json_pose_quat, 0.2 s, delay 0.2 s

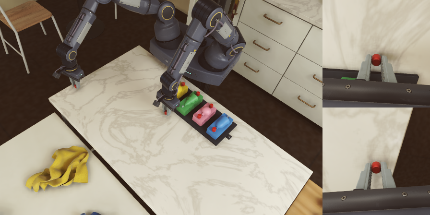R 575 -382 887, 0 0 -100, 9 -100 0, 18. L 432 94 886, 0 0 -100, -18 -98 0, 18. Base. Camera 1134 477 1956, -52 -31 -79, -57 82 5
{"right": {"position": [0.575, -0.382, 0.887], "rotation": [0.001, 0.999, 0.043, 0.001], "gripper": 0.018}, "left": {"position": [0.432, 0.094, 0.886], "rotation": [0.000, 0.996, -0.091, -0.002], "gripper": 0.018}, "base": [0.000, 0.000, 0.000]}

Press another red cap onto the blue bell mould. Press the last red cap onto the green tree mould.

{"right": {"position": [0.545, -0.303, 0.952], "rotation": [0.001, 1.000, 0.022, 0.002], "gripper": 0.000}, "left": {"position": [0.424, 0.107, 0.950], "gripper": 0.000}}
